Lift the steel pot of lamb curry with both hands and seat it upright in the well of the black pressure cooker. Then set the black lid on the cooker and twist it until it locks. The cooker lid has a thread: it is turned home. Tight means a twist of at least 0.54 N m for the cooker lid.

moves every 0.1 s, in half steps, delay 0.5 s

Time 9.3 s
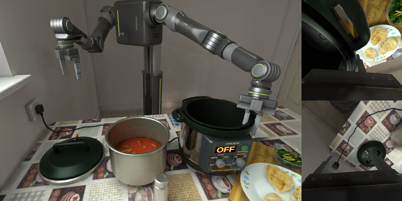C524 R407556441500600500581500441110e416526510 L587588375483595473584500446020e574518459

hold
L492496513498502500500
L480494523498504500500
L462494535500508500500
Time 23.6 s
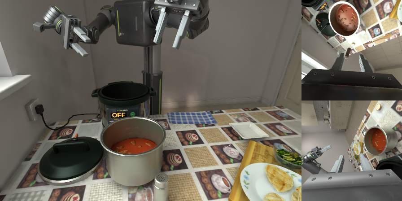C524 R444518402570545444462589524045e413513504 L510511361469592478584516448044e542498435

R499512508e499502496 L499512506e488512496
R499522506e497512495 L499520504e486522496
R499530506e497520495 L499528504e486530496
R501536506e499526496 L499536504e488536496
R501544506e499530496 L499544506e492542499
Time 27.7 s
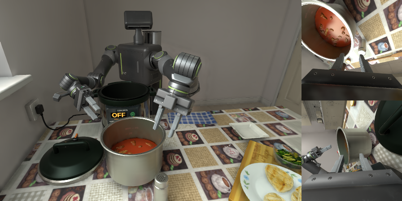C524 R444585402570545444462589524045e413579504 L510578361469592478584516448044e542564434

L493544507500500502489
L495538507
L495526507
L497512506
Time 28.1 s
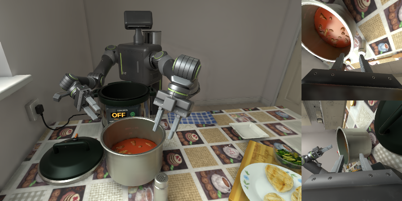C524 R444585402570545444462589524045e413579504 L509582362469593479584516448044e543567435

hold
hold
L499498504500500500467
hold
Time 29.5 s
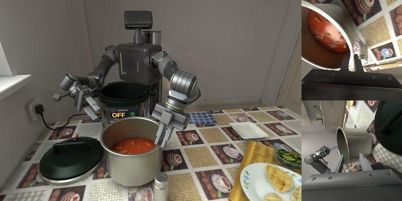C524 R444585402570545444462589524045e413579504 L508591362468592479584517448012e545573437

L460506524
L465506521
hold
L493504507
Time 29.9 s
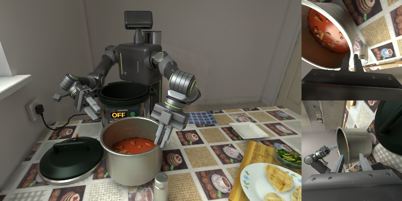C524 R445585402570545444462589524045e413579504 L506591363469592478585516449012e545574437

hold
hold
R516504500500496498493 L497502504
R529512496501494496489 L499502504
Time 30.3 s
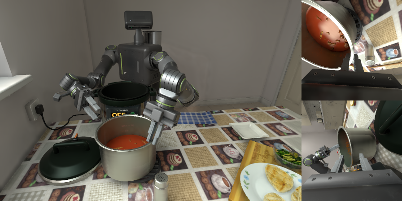C524 R444585402569545444462589524045e413579504 L500591367469592478584516448012e543576437

R535516493503496496500 L499500504
R534516491503496496488
R529512492
R519508495
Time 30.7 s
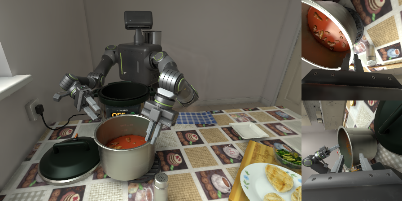C524 R445585402570545444462589524045e413578504 L500591367469592478584516448012e543576437

hold
R501498506
hold
R501498508498500500467
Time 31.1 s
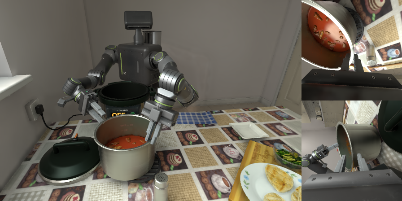C524 R452589399573544448463590524033e416570501 L500591367469592478584516448012e543576437

hold
hold
hold
hold
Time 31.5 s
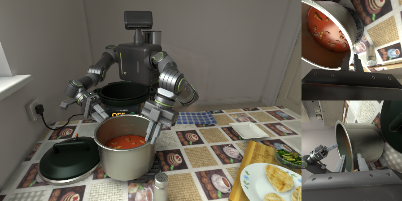C524 R454590398573544448463590524033e417567500 L500591367469592478584516448012e543576437

hold
hold
hold
hold
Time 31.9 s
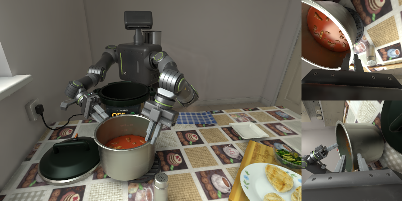C524 R454590397573543447463590523025e417568500 L500591367469592478584516448012e543576437

hold
R503490509 L499496504
R503482509e502484498 L499488504e492490497
R503468509500502500500e502468498 L499474504e492476499
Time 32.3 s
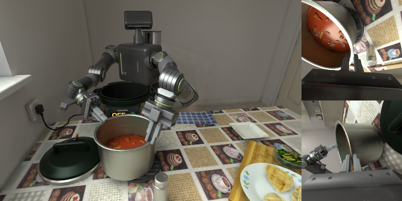C524 R454590398573543448463590523008e417568500 L500591367468592478584516448012e543576437

R502450510e502452498 L499454506e492460497
R502434514e500446498 L499436510e492452497
R500424516e498446498 L500420512e491444495
R500426514e498444498 L501422510e489444492
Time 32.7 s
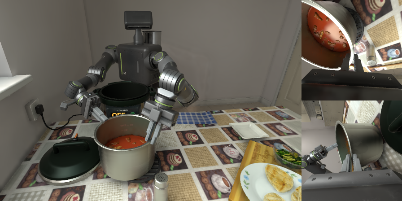C524 R454590397573544448463590523008e417568500 L500591367468592478584516448012e543576437

R500438512e501442496 L499436506e491450495
R501446510e501442496 L499444506e490454497
R501448510e501442496 L499446506e490454497
R500446512e501442496 L501444508e490454497
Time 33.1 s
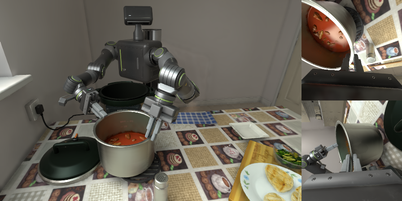C524 R454582397573545448463589524008e417559501 L500583366469593479584517448012e543566437

R500444514e501444496 L501442510e490454497
R500444514e501444496 L499442510e490454497
R500446512e501444496 L499444508e488454496
R500450512e501444496 L499448508e490456497
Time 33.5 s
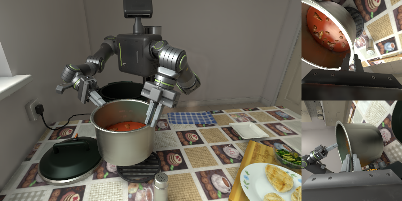C524 R454570397573544448463590524008e417549501 L500571366469593479584516448012e543555437

R500452512e501444496 L501450508e490458497
R502458512e503446496 L501456508e490462497
R502468514e502456498 L501466508e492470499
R500480514e503472494 L499478508
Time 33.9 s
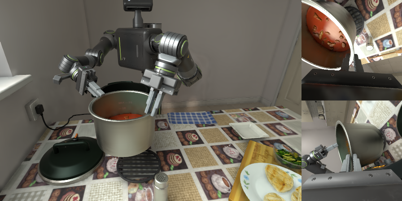C524 R454560397573544448463590524008e417539501 L500561366469593479584516448012e543545437

Re501482494
hold
hold
L501486510
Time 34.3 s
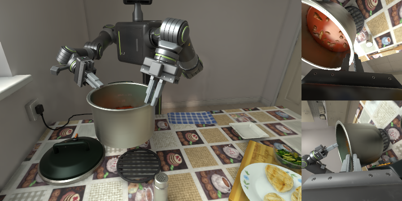C524 R454552397573544448463590524008e417531501 L500553366469593479584516448012e543537437

R502486516 L501484510
R502474516 L501472510
R502460514 L501458510
R502442516 L500440512
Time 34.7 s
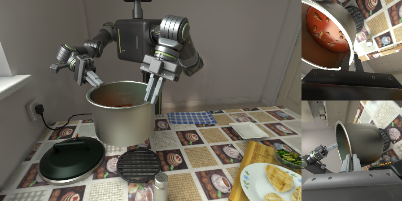C524 R454552397573544448463590524008e417531501 L500553366469593479584516448012e543537437

R501430518498500500500 L500428516
R499432532498496500500 L503430535498496502500
R497442546498492500500 L504442555498492502500
R495464560498490498500 L505462572498490502500
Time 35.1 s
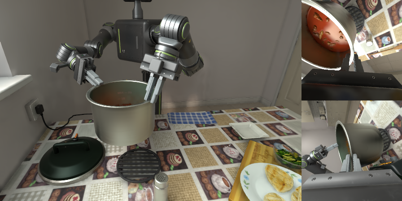C524 R454549397573544448463590524008e417531501 L500551366469593479584516448012e543535437

R494482570498490498500 L504478583498488502500
R489492575500490498500 L499488587500490500500
R485494577500492498500 L493490588500492502500
R480494580498494498500 L487492587500494502500
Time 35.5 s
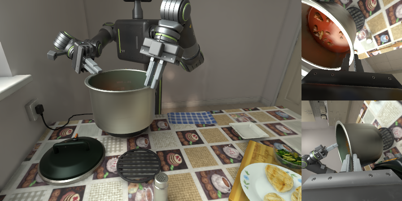C524 R453537401574545449462590523008e415532501 L500539371469593478585516450012e545531437

R480494582500496498500 L485492587500496500500
R478494582500496500500 L483490586498496500500
R476496579498496500500 L483490584498496502500
R478496578498494500500 L483490584500496502500
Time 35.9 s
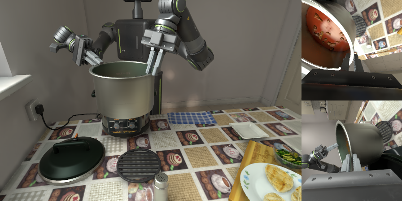C524 R451535414578544455461590520008e414546506 L500536388471593476589516457012e558531442

R478496578500494500500 L485492585500494502500
R481496576500492500500 L487492585500494502500
R483496572500492498500 L492490584498492502500
R486494565500490498500 L494490578498490500500
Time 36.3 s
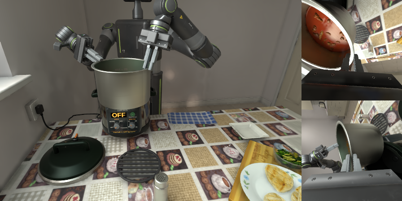C524 R446535431579544458460590519008e414558512 L496537406472593475590516460012e565529445

R490494555500490500500 L498490568500490500500
R492496541498492500500 L500490553500492502500
R496496530498494500500 L503492537500494502500
R497496518 L503490521
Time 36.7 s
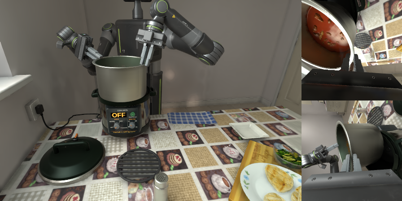C524 R442535446581544461460590517008e412565517 L493537424473593474592517464012e567526447

R499494510
L499490504
hold
hold
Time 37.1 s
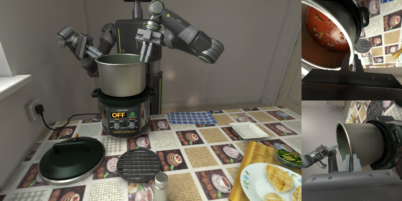C524 R440536456584543467459590514008e410568520 L492537438475593472594516470012e566525446

R499494504 L502488502
R502494500 L504488499
hold
hold
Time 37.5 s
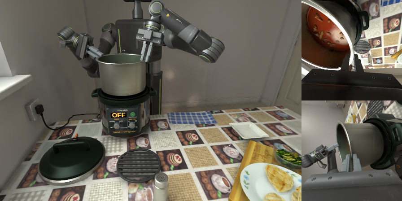C524 R440536457584543467459590514008e410568520 L492537439475593472594517471012e566525446

hold
hold
hold
L501492506
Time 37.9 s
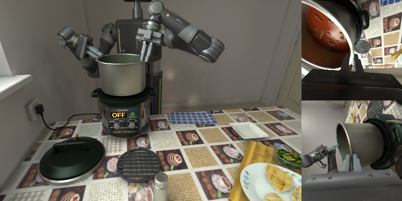C524 R440536456584543467459590513008e410568520 L492537438475593472594517471012e567524446

R499496506e493498495 L501494506e496508497
R499498506e495504495 L501494506e494514497
R499500506 L501496504
R497500506 L501496504
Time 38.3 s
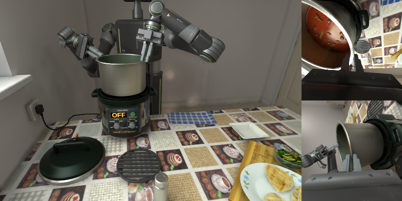C524 R440536456584543467459590514008e410568520 L492537438475593472594517471012e567525446

R499502508e494502497 L501498506e496510497
R499502508e494508497 L501498508e494520497
R497502506e494506497 L501498506e494518497
R497502506e496504497 L501498504e498514500
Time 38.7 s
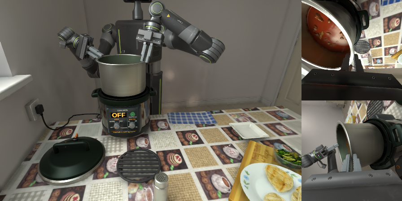C524 R440536456584543467459590514008e410569519 L492538438475593472594517471012e567526446

R499504506e498506498 L501500506e500514502
R499502508 L503500507
R499500506 L501498506
R499500506e494502497 L501496506e494512497
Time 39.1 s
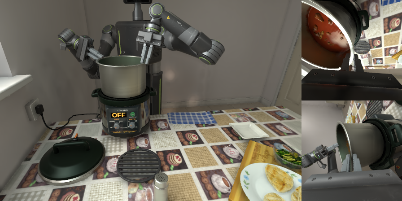C524 R440538456584543467459590514008e410571519 L492540438475593472594517471012e566528446

R499502506e496506497 L501496506e494518497
R497500506 L501496504
hold
R499496506 L501492504
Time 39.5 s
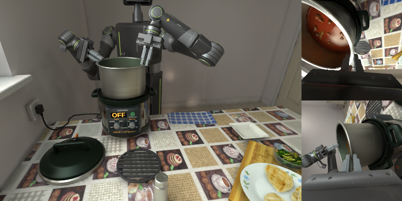C524 R440540456584543467459590514008e410572520 L492542438475593472594517471012e567529446

hold
hold
R497494506
hold
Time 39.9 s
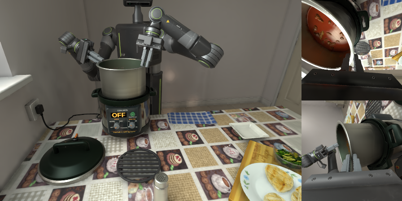C524 R440542456584543467459590514008e410573519 L492543438475593472594517471012e567531446

hold
R497496506 L501492506
R497506506e493506495 L501502506e496514497
R497520506e493522495 L501516504e496530497
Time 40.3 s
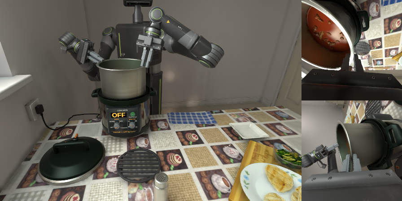C524 R441542456584543467459590514008e410574520 L492543438475593472594517471012e567531446

R497534506e494534497 L499530504e496542497
R499542506e498540500 L501538504e502546502
R499548506e500544502 L501544504e505548505
R499540506e496538497 L501536504e502544502
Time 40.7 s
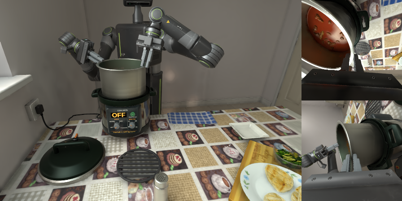C524 R440542456584543467459590513008e410575520 L492544438475593472594517471012e567532446

R497534504e494534497 L501532504e498542500
R497532504e495532495 L501528504e498538500
R499532504e494534497 L502528502e498538500
R499534504e494536497 L502530502e498540500
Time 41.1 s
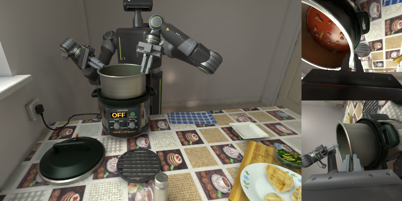C524 R440552457584543467459590514008e411585520 L492554438475593472594517471012e567542447

R499534504e494536497 L502530502e498542500
R497526504e491530493 L502522502e495538495
R497512504e493518495 L502508502e494528497
L502496502
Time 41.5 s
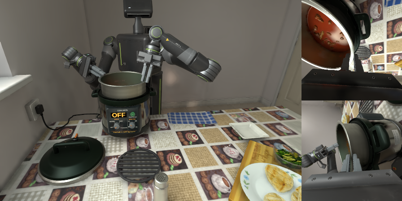C524 R440561457584543467459590514008e411594520 L492563438475593472594517471012e567551446

hold
hold
hold
R497500504 L502496502
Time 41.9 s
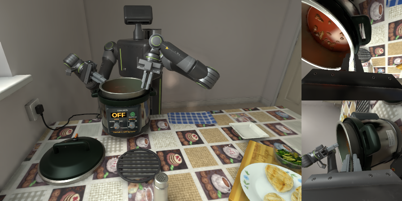C524 R440569457584543467459590514008e410601519 L492571438475593472594517471012e566559446

R499510504500500500510 L499502504
R499508504500500500507
L500494502
R499494504
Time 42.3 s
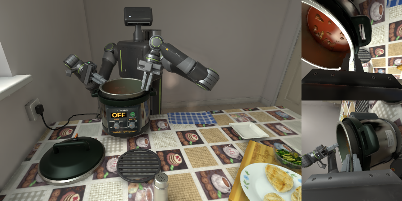C524 R440569457584543467459590514008e410601519 L492571438475593472594517471012e567559446

L502492502498498502500
R499496504
hold
R493496507 L502494502
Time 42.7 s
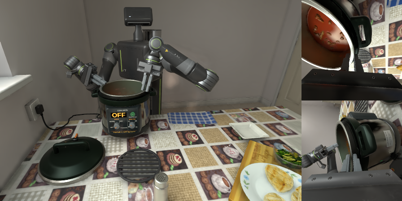C524 R440571457584543467459590513016e411602520 L492572438475593472594516471012e567560446

R487494508 L502498502
R482494510 L501502504
R480494509 L501502504
R482494511 L502500502
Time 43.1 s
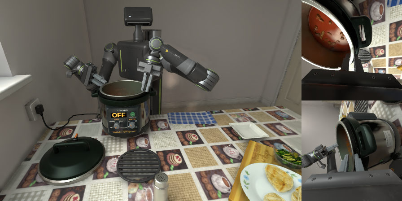C524 R440571457584543467459590513016e411602520 L492572438475593472594517470012e567560446

R485498508 L502504500
hold
R498500502
hold
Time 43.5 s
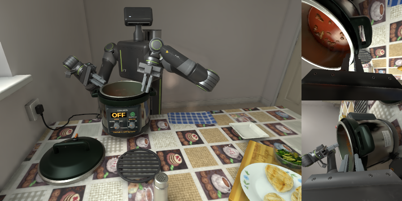C524 R438571458584543467459590513015e407602521 L492574438474593472594517470012e567561447

hold
hold
hold
R502500500
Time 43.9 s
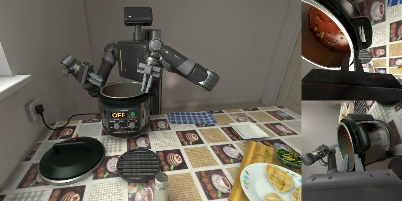C524 R435570459584543467459590513015e405602521 L492574439475592472594516470012e568561447

R501500496 L502504502
hold
hold
hold
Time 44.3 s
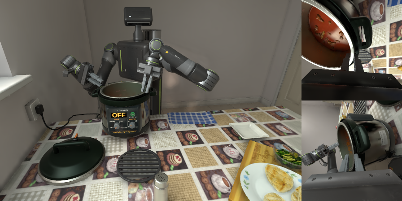C524 R435570459584543467459590513015e405602521 L492574439475593472594516470012e568561447

L501492504500500500500
R502498502
hold
hold
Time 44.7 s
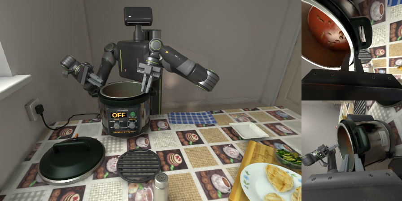C524 R435571458584543467459590513015e405602521 L492574439475593472594516470012e568561447

L501490506500500500500
hold
hold
hold
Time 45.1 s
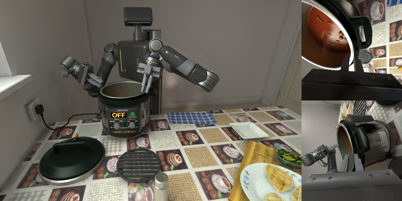C524 R435571458584543467459590514015e405602521 L492574438475593472594516469012e567561447

L501492504500500500500
hold
hold
hold
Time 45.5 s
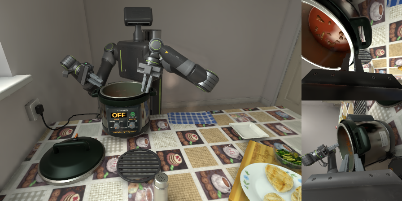C524 R435571458584543467459590514015e405602521 L492574439475593473594516469012e567561446

hold
L499496504498500502521
hold
hold
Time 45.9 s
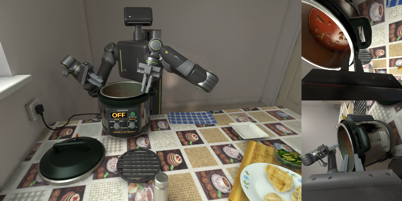C524 R435571458584543467459590513015e405602521 L492574439475593473594516469012e566561446

hold
hold
L499498504500500500500
hold
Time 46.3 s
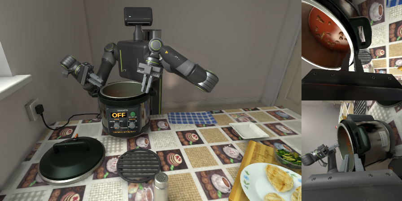C524 R435571458584543467459590513015e405602521 L492574439475593473594516469012e567561446

hold
hold
hold
hold
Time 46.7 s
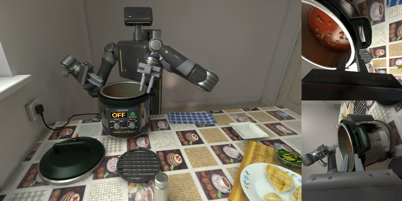C524 R435571458584543467459590513015e405602521 L492574439475593473594516469033e566561446

hold
L502498502498496502500
hold
L500500502498498502500
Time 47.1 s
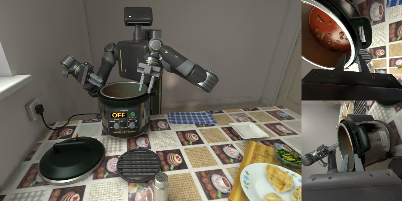C524 R435571458584543467459590513015e405602521 L492574439475593473594516469033e566562446

hold
hold
L500498502
R500492502 L500494502
